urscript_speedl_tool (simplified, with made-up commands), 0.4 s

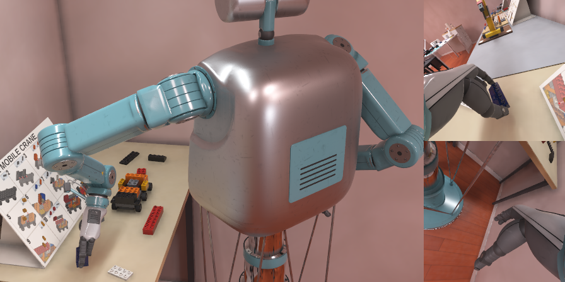R 311 994 1442, 41 91 -5, -77 38 51, 96, tips 15 -12 123, 21 106 124, 4 106 125. L -365 940 1174, -31 95 -7, -23 0 97, 38, tips 15 -10 124, 16 -82 125, 6 -43 65. Base. Camera 982, 0 45 89, 100 1 0

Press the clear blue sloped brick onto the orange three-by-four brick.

right: speedl(in_tool([0.000, 0.000, 0.000, 0.00, 0.00, 0.00]), a=5)
right: rq_move(0)
right: set_thumb([0.000, 0.000, 0.000])
right: set_index([0.000, 0.000, 0.000])
right: set_middle([0.000, 0.000, 0.000])
left: speedl(in_tool([0.024, 0.001, -0.075, 0.44, -0.01, -1.36]), a=5)
left: rq_move(194)
left: set_thumb([0.000, 0.000, 0.000])
left: set_index([0.000, 0.000, 0.000])
left: set_middle([0.000, 0.000, 0.000])
set_base([0.000, 0.000, 0.000])
